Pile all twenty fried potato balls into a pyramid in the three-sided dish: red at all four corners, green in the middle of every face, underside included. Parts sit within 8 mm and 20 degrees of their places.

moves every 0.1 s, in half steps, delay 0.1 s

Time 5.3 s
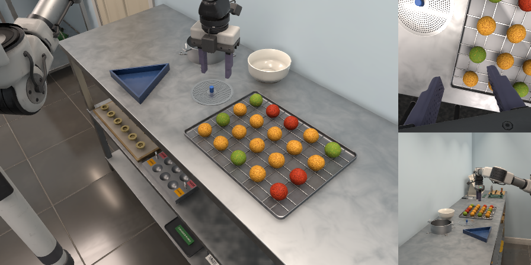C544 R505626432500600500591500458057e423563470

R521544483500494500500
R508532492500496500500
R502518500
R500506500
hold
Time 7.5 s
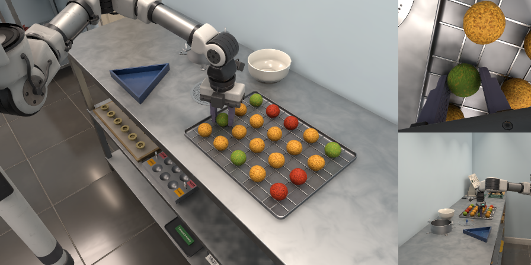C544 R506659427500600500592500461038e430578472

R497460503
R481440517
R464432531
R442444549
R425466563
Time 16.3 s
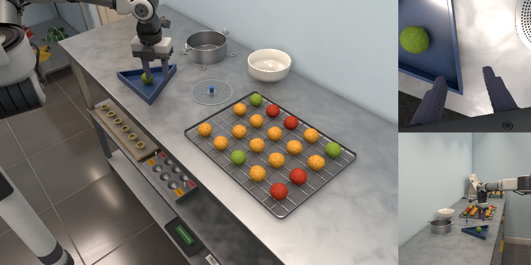C544 R459646465500600501598500478047e369570471

R562498415500482498500
R560500416498482499500
R560500416498482499500
R562500415500482500500
R562498415500482500500
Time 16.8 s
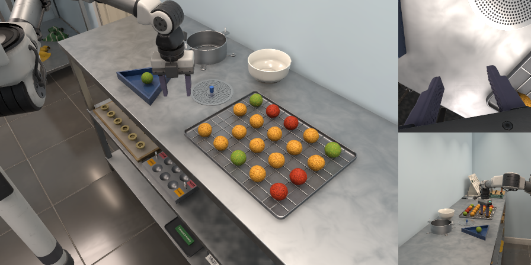C544 R477645440500600500600500497057e396567475

R560500416500480498500
R559502418500482498500
R551508428500484498500
R543512440500486498500
R528518462500490500500
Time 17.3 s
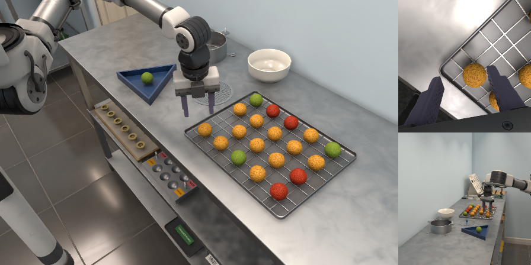C544 R491647420500600501599500513057e420567472

R516518480498494500500
R506512490
hold
hold
hold
R491500514
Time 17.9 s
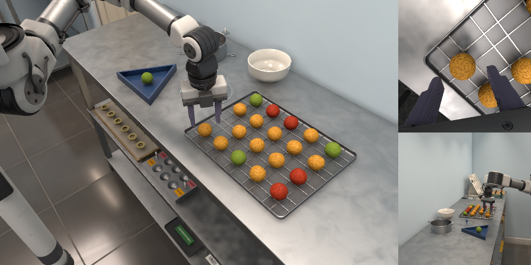C544 R493649417500600500599500515057e424569471

R479498532
R463496552
R450494567
R443494579
R440494584
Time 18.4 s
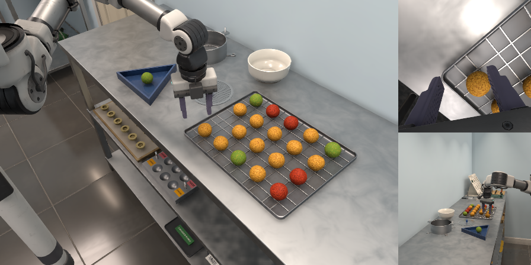C544 R485648429500600500599500515057e406568475

R438494587
R438496587
R438498587
R438500587
R438500585
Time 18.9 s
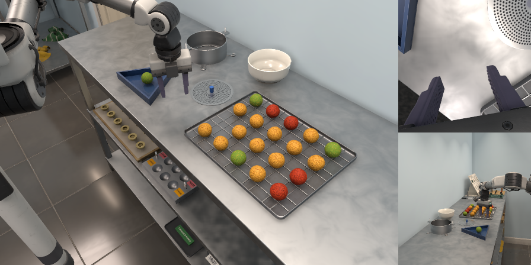C544 R468647452501600499599500515057e380568473

R438500585
R438502585
R440504584
R446504575
R455502562502500501500
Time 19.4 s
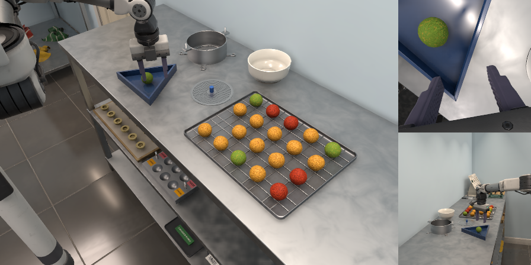C544 R452648475501600499599499515057e362570468

R468502545
R478502530
R489500515
hold
hold
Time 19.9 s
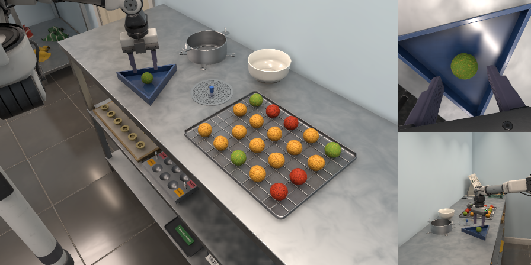C544 R446648483500600500599500515057e359571466

hold
R502512500
R502526500
R502538500
R500540500500500500483
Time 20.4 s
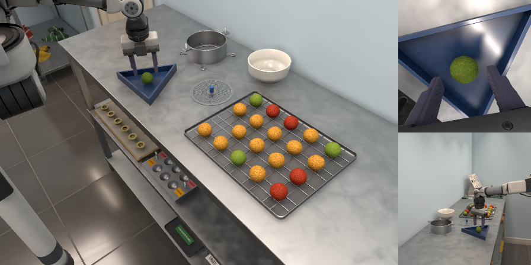C544 R446653483500600500599500515057e359573467

R500534500
R500524500
R500512500
R500504500
hold
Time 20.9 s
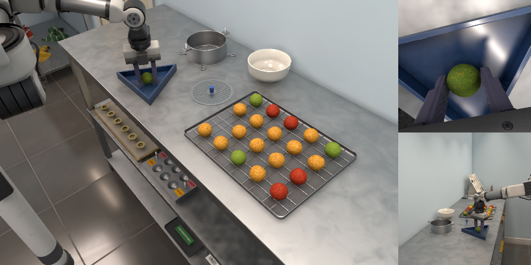C544 R446658483500600500599500515040e360576468

R500500500500500500493
hold
hold
hold
R500486500
R500470500500500500507
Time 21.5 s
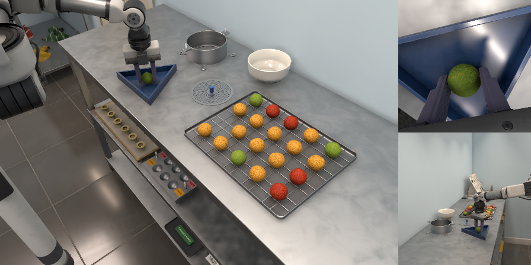C544 R446657484500600500599500515037e360575468

R500456500
R496452499
R490462500
R486478501
R490490500
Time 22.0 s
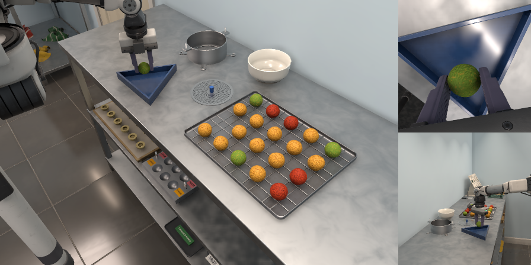C544 R444648484500600500599500515038e357570466

hold
hold
hold
R508516500
R515530501
R513540501
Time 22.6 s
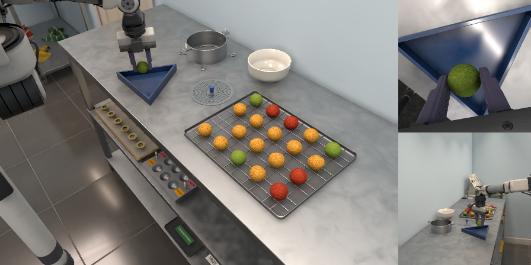C544 R445649483500600500599500515038e359571467

R506542501
R502536500500498500500
R500526500500500500510
R500514500500500500509
hold
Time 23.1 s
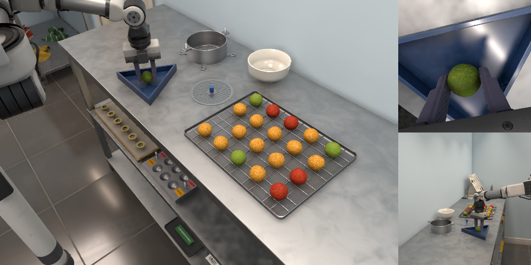C544 R446658484500600500599500515039e360575468

hold
hold
hold
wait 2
R500484500
R503466497
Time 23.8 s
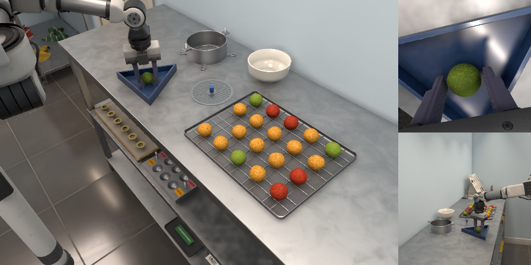C544 R446658484500600500599500516047e360575468

R514450482
R528446461
R543460440
R554478425500500500510
R560490416
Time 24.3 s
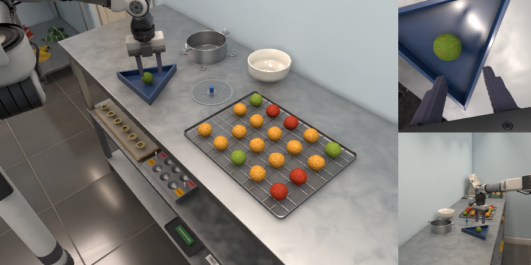C544 R453647474500600500599500516047e364569468

R562496413
R562498415
R560498416
R560498416498500499500e581490512
R562498415
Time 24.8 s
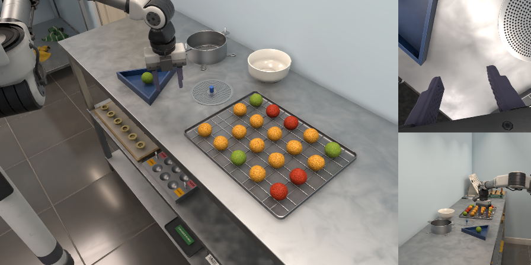C544 R471646449499600500599501516057e386565474

R562498415
R560498416
R560500416
R559504418
R551508428
